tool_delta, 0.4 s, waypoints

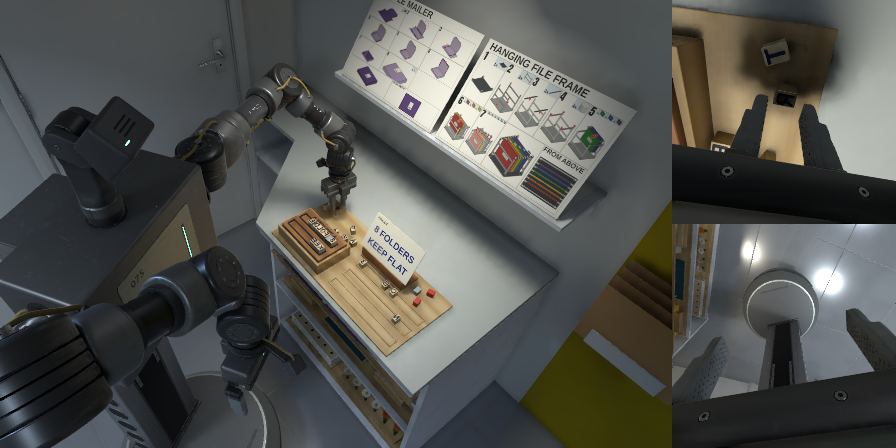R -110 789 372, 0 100 0, -33 0 -94, 110. L 43 1165 1170, 0 100 0, 85 0 53, 31. Camera 1223, 2 73 68, 100 -3 0

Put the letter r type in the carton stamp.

R500500500 L499501527500500499500
